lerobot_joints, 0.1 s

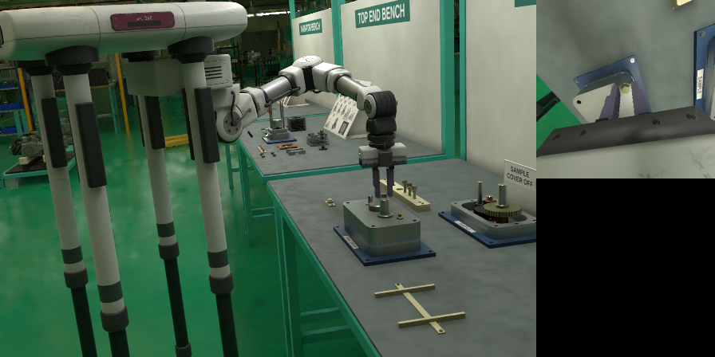R joints -13 106 96 120 79 77 -162, 529 -307 915, 0 0 -100, 84 -54 0, 21. Torso joints 637. Base. Camera -461 -1304 1309, 53 82 -23, 83 -56 -9
{"j1.pos": -12.8, "j2.pos": 105.7, "j3.pos": 95.9, "j4.pos": 119.9, "j5.pos": 79.1, "j6.pos": 77.1, "j7.pos": -162.3, "grip.pos": 19, "t1.pos": 637.1, "forward.pos": 0.0, "left.pos": 0.0, "turn_left.pos": 0.0}

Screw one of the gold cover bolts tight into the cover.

{"j1.pos": -12.8, "j2.pos": 105.9, "j3.pos": 95.9, "j4.pos": 119.9, "j5.pos": 78.9, "j6.pos": 77.0, "j7.pos": -164.6, "grip.pos": 0, "t1.pos": 637.0, "forward.pos": 0.0, "left.pos": 0.2, "turn_left.pos": 0.0}
